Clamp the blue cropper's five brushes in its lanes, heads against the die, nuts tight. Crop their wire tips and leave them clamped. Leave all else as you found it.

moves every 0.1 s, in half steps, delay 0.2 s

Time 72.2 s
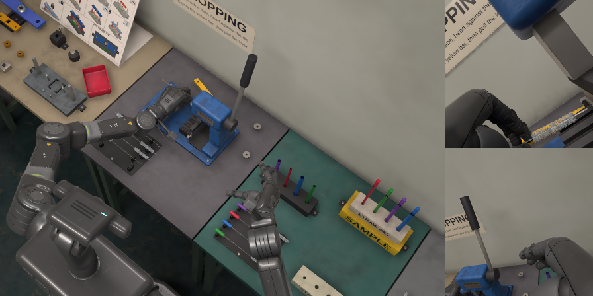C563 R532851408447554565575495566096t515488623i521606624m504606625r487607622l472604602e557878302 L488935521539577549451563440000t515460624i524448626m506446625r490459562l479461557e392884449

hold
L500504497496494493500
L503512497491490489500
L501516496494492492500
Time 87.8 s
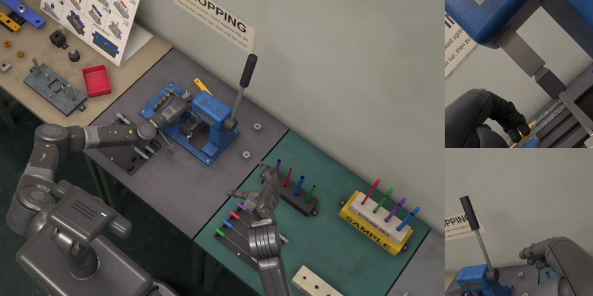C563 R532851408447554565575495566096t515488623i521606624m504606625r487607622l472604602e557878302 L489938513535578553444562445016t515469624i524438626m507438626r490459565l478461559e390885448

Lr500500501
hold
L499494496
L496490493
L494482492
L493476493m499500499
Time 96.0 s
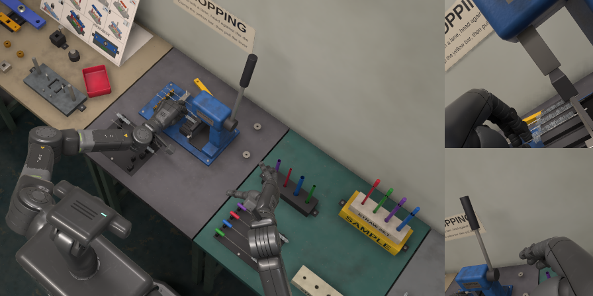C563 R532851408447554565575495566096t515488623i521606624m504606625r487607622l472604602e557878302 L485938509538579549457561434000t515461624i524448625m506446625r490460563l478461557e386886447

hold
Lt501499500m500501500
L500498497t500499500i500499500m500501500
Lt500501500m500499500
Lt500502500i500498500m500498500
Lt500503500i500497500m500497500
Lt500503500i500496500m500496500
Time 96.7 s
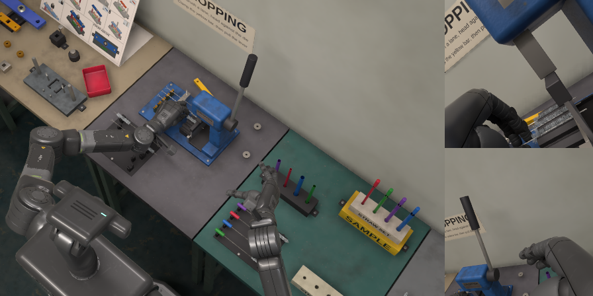C563 R532851408447554565575495566096t515488623i521606624m504606625r487607622l472604602e557878302 L485938508538579549457561434001t515462624i524447625m506445625r490460563l478461557e386886447

Lt500505500i500492500m500494500r500500502l500500501
Ll500500502
Lr500500502
Lr500500502l501500502
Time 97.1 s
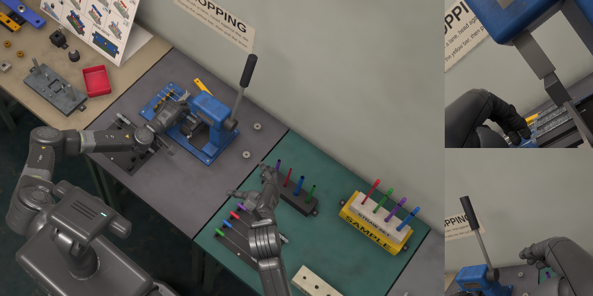C563 R532851408447554565575495566096t515488623i521606624m504606625r487607622l472604602e557878302 L486938508538579549457561434011t515467624i524441625m506440625r490460564l478461557e387886447

hold
L499496499
L497494497
L494490494
L494482492
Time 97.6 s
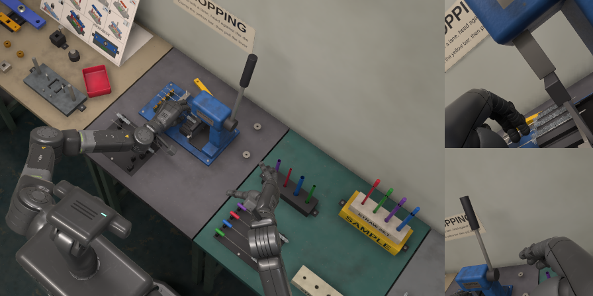C563 R532851408447554565575495566096t515488623i521606624m504606625r487607622l472604602e557878302 L485938508538579549457561434015t515468624i524438625m506438625r490460566l479461559e386886447

L494476492e486482509
L483474486
L467476470
L446484455
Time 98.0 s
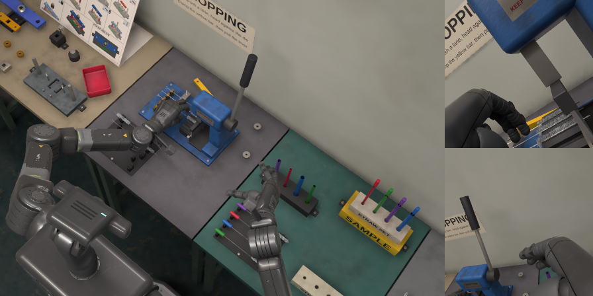C563 R532851408447554565575495566096t515488623i521606624m504606625r487607622l472604602e557878302 L484934506538579549457562434015t515468624i524438625m506438625r490460566l479461559e383883448

L430490442
L422496440500502500500e422476485
L418502441499504501500
L413506448500504503500
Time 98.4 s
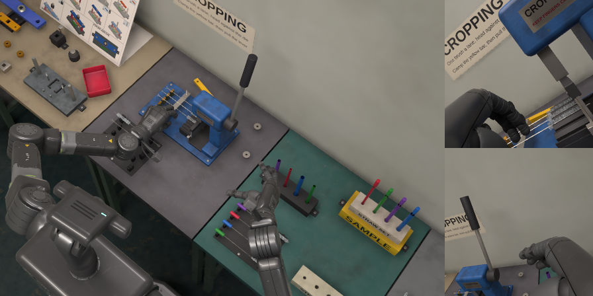C563 R532851408447554565575495566096t515488623i521606624m504606625r487607622l472604602e557878302 L470932496538579549456561434015t515468624i524438625m506438625r490460566l479461559e368880446

L413510454500506506500
L418512461500508506500
L426516466499506504500
L449520475500504503500
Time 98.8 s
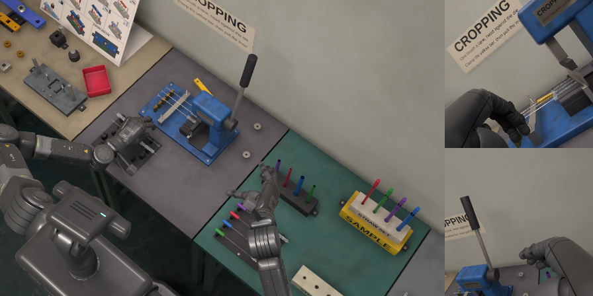C563 R531851408447554565575495566096t515488623i521606624m504606625r487607622l472604602e557878302 L452934486537580547452560436015t515468624i524438625m506438625r490460566l479461559e353873441

L473524485
L490520493499502501500
L497510497
hold
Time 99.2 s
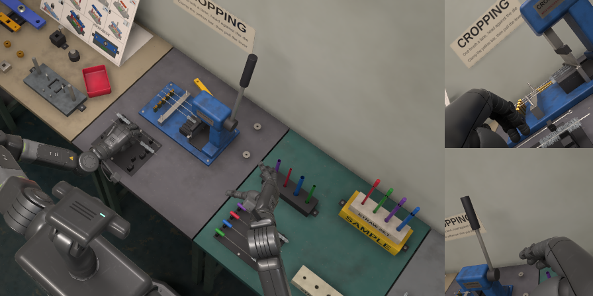C563 R531851408447554565575495566096t515488623i521606624m504606625r487607622l472604602e557878302 L445938482537581546450559437015t515468624i524438625m506438625r490460566l479461559e349871439

hold
hold
hold
L501498501
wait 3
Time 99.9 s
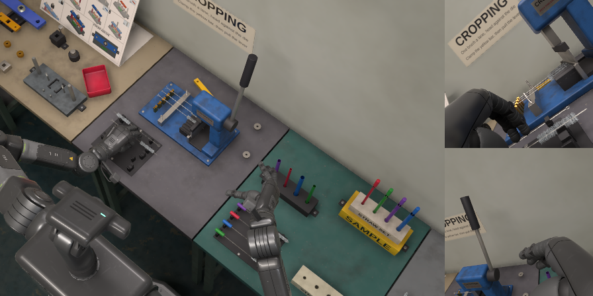C563 R531851408447554565575495566096t515488623i521606624m504606625r487607622l472604602e557878302 L445939482537581546449559437015t515468624i524438625m506438625r490460566l479461559e349871439

L504508504t500495500i500504500m500505500
L509516508501498499500e516512507
L509514508t500495500i500505500m500505500
Lt500495500i500505500m500505500
Lt500496500i500505500m500505500
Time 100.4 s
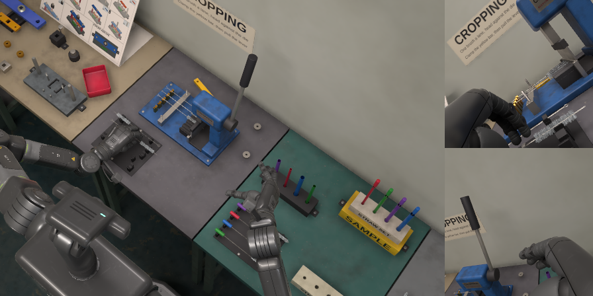C563 R531851408447554565575495566096t515488623i521606624m504606625r487607622l472604602e557878302 L446941484537580547450560437006t515464624i524442625m506443625r490460566l479461559e351873440

Lt500501500i499505500m500505500
Lt500498499i499501500m500501500
L500500500t500496498m500500499r500500499l500500499
L500498500t500494498i500500499m500500499r500500498l500500498
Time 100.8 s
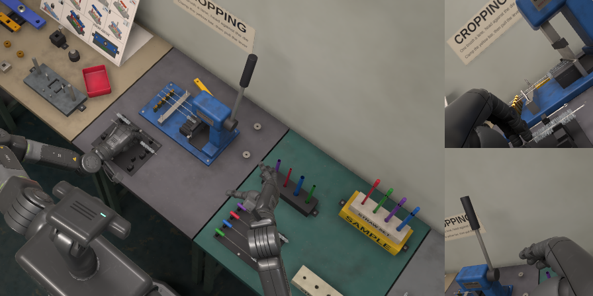C563 R531851408447554565575495566096t515488623i521606624m504606625r487607622l472604602e557878302 L446941484537580546450560437001t515463625i524447626m507447626r490460566l479461559e351873440

L501490499t500496499m500502499r500500497
L503478500l500500498
L511464508t500498500
L523456517
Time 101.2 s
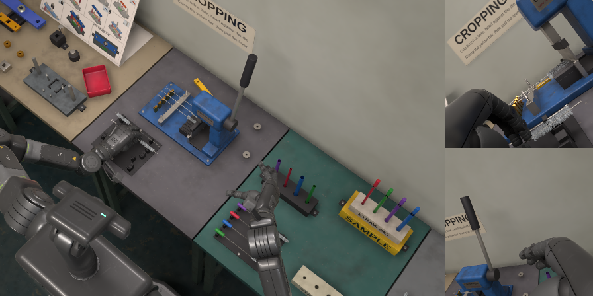C563 R531851408447554565575495566096t515488623i521606624m504606625r487607622l472604602e557878302 L446939484537580546450559437000t515461624i524446625m507447625r490460563l479461557e351872440

L544458532
L561464546499500501500
L570470555
L572472558e558512529
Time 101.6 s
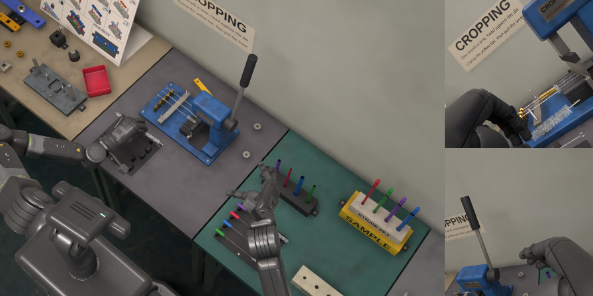C563 R531851408447554565575495566096t515488623i521606624m504606625r487607622l472604602e557878302 L454932490537581546450559437000t515461624i524446625m507447625r490460563l479461557e354872443

L572480558503500500500e564514527
L571490556504502499500e568520522
L561512546e565528514
L548532534501500499500e559532505
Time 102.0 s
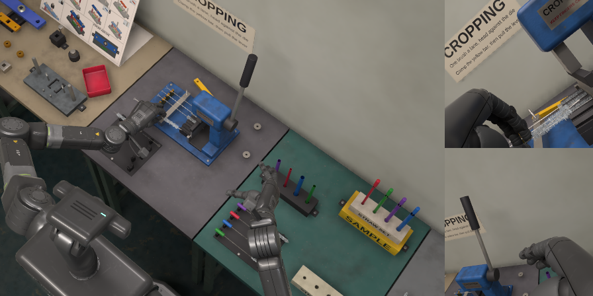C563 R532851408447554565575495566096t515488623i521606624m504606625r487607622l472604602e557878302 L470928503537580547450560438000t515461624i524446625m507447625r490460563l479461557e368875448

L531534517
L517526506
hold
L499502499
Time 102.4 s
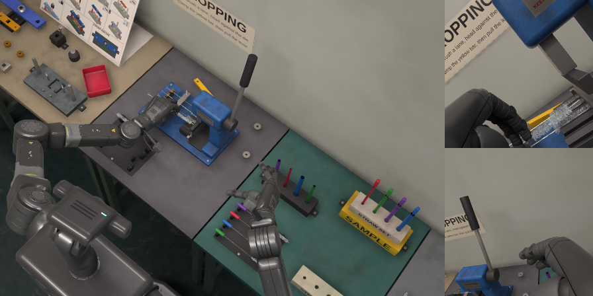C563 R532851408447554565575495566096t515488623i521606624m504606625r487607622l472604602e557878302 L478934508538580547450560438000t515461624i524446625m507447625r490460563l479461557e377881448

Lt501497499m499502499
hold
hold
hold
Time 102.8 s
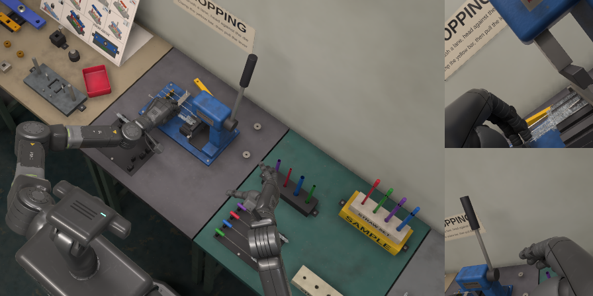C563 R532851408447554565575495566096t515488623i521606624m504606625r487607622l472604602e557878302 L478935508538580547450560438000t515461624i524446625m506447625r490460563l479461557e378881448

hold
L500496497
hold
L499496499
hold
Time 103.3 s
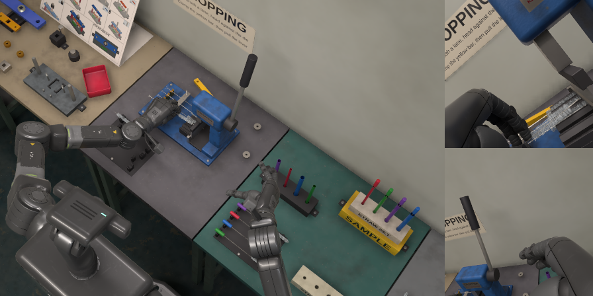C563 R532851408447554565575495566096t515488623i521606624m504606625r487607622l472604602e557878302 L478935508538580547450560438000t516461624i524446625m506447625r490460563l479461557e378881448

hold
L499504499506504506500
L499510499509508511500
L500514497506506508500
L499514499503502503500
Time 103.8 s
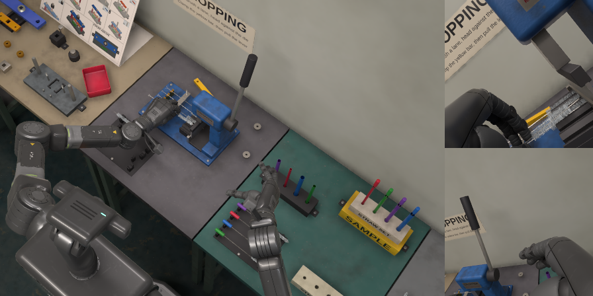C563 R532851408447554565575495566096t515488623i521606624m504606625r487607622l472604602e557878302 L478936508536580549446560441000t516461624i524446625m506447625r490460563l479461557e378881448

L500512497
L500504497
L504500493
L510500490
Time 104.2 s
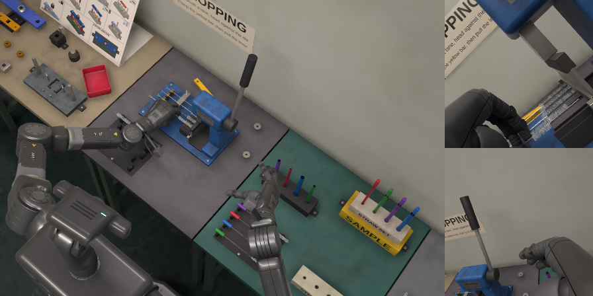C563 R532851408447554565575495566096t515488623i521606624m504606625r487607622l472604602e557878302 L478938507535580549444560443000t516461624i524446625m506447625r490460563l479461557e379883447

L515498487
L517498486
L514498486
L510498490
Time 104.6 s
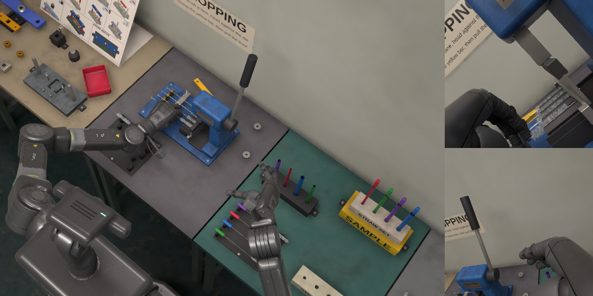C563 R532851408447554565575495566096t515488623i521606624m504606625r487607622l472604602e557878302 L480938505535580549445560442000t516461624i524446625m506447625r490460563l479461557e380884447

L506498494
hold
hold
Lt500499500m500501500
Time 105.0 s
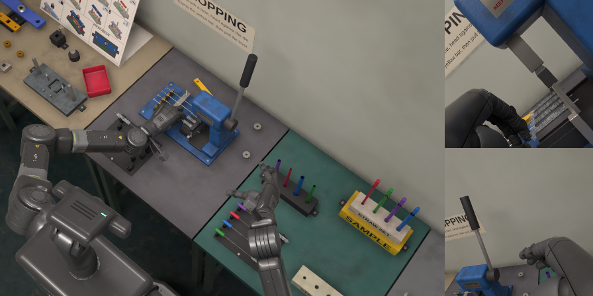C563 R532851408447554565575495566096t515488623i521606624m504606625r487607622l472604602e557878302 L482938504535580549445560442000t515461624i524446625m506447625r490460563l479461557e381884447

Lt501500500i500500501m500501500
Lt500501500i500499500m500499500
Lt500502500i500498500m500498500
Lt500502500i500497500m500497500
Lt500503500i500496500m500496500
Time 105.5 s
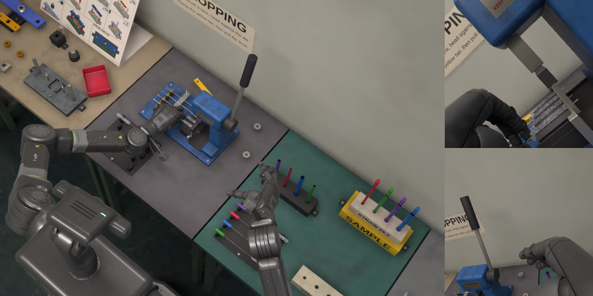C563 R532851408447554565575495566096t515488623i521606624m504606625r487607622l472604602e557878302 L482938504535580549445560442001t515462624i524445625m506446625r490460563l479461557e381884447

Lt500505500i500495500m500493500r500500502l500500501
Lt500505500i500496500l500500502
Li500497500r500500502
Ll500500502
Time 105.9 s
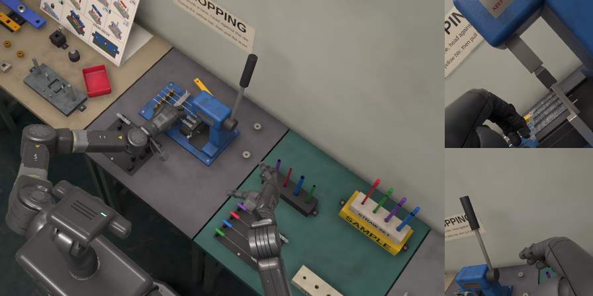C563 R532851408447554565575495566096t515488623i521606624m504606625r487607622l472604602e557878302 L482938504535580549445560442011t515466624i524440625m506440625r490460564l478461557e381884447

Lr500500501
L499496499
L497494497
L496490493
L494482492
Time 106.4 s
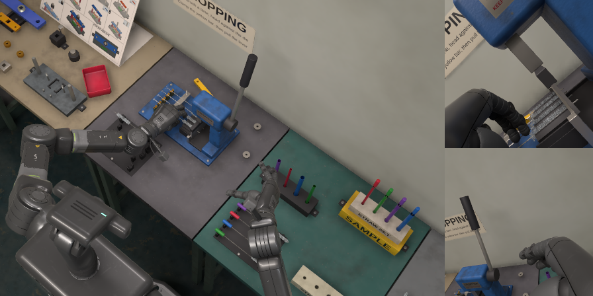C563 R532851408447554565575495566096t515488623i521606624m504606625r487607622l472604602e557878302 L482938504535580549445560442015t515468624i524438625m506438625r490460566l478461560e381884447

L494474494e489480509
L493466496500508503500
L489460494497520506500
L480464494492534511500
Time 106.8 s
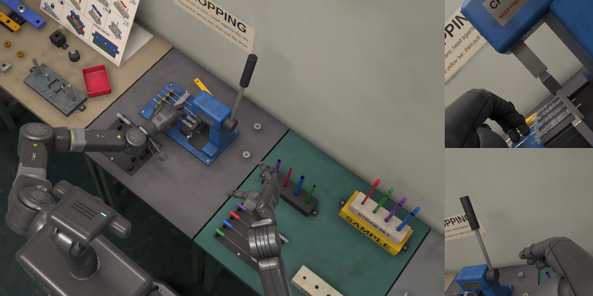C563 R532851408447554565575495566096t515488623i521606624m504606625r487607622l472604602e557878302 L481934503535580549444560443015t515468624i524438625m506438625r490460566l478461560e378880449

L476472496489550517500
L475478494487560518500
L473480496487564518500
L473480496489564520500
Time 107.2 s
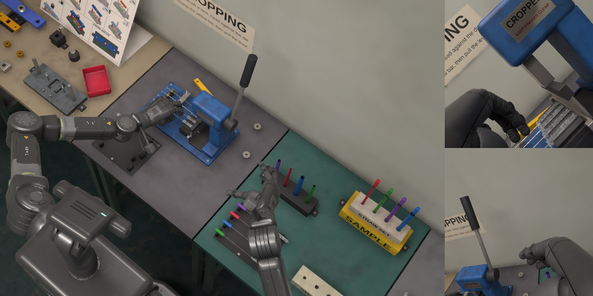C563 R532851408447554565575495566096t515488623i521606624m504606625r487607622l472604602e557878302 L478928501539586534425551458015t515468624i524438625m506438625r490460566l478461560e372867453

L472482497490562524500e533434524
L473486496493564527500e545456520
L469490495497564528500
L472490492502562527500
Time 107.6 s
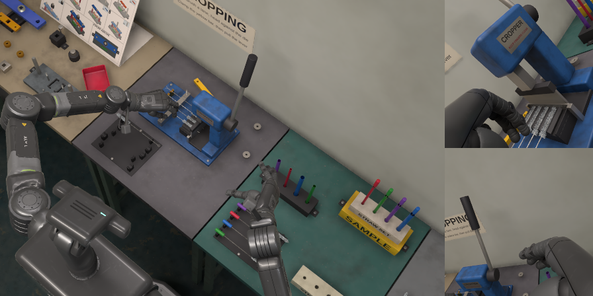C563 R532851408447554565575495566096t515488623i521606624m504606625r487607622l472604602e557878302 L472925500535593510407536495015t515468624i524438625m506438625r490460566l478461560e377853457

L472492492506562528500
L473494490511560528500
L472496489516560530500
L470500487519560530500
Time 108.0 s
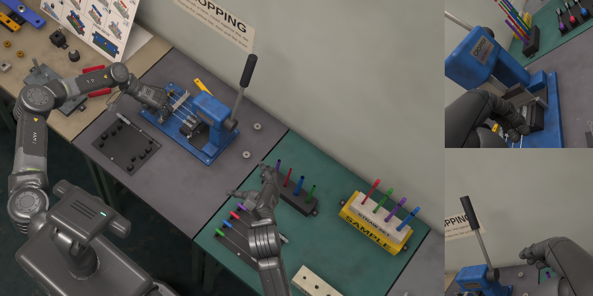C563 R532851408447554565575495566096t515488623i521606624m504606625r487607622l472604602e557878302 L465924499518598501409517538015t515468624i524438625m506438625r490460566l478461560e389849460

L472500489521560527500
L472502489523560525500
L470504487524560524500
L470508487524560518500
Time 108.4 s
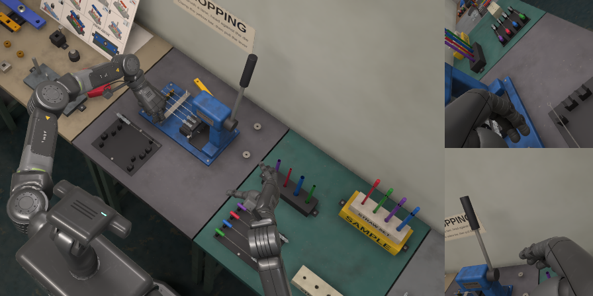C563 R532851408447554565575495566096t515488623i521606624m504606625r487607622l472604602e557878302 L458924497501599511433492574015t515468624i524438625m506438625r490460566l478461560e397845460

L469510489526562514500e501476501
L467512490526562511500e489480500
L467514490524562507500e473492499
L467518493524562504500
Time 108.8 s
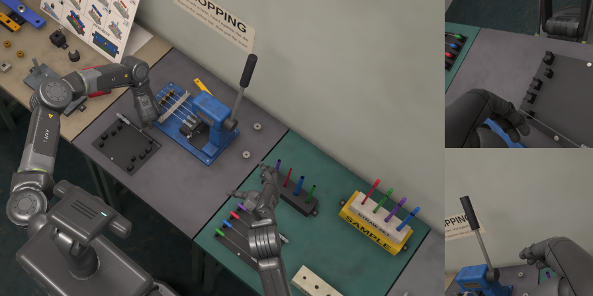C563 R532851408447554565575495566096t515488623i521606624m504606625r487607622l472604602e557878302 L452927496498595530473470592015t515468624i524438625m506438625r490460566l478461560e396840460

L469518495524562501500
L469520495524562498500e456502496
L469522495523564497500e449514495
L469522497520560497500e449512492
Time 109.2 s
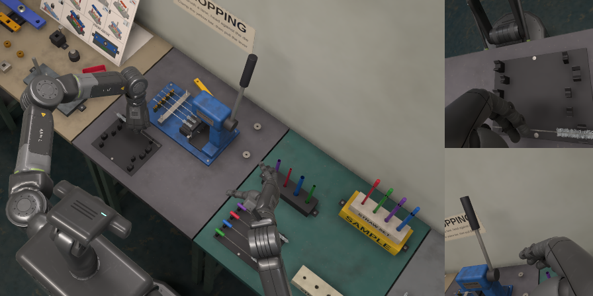C563 R532851408447554565575495566096t515488623i521606624m504606625r487607622l472604602e557878302 L446930496513588545516454587015t515468624i524438625m506438625r490460566l478461560e388840460

L473522499520552497500e462504493
L480524497514538497500e476508496
L490526496507520499500e486522497
L494522497503506500500e493524499
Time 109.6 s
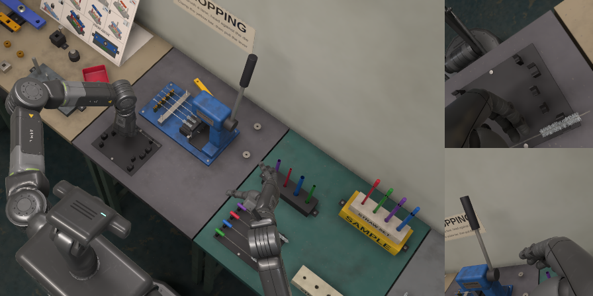C563 R532851408447554565575495566096t515488623i521606624m504606625r487607622l472604602e557878302 L440935496535581547547441566015t515468624i524438625m506438625r490460566l478461560e380842459

Le496512499
hold
L501496499
hold
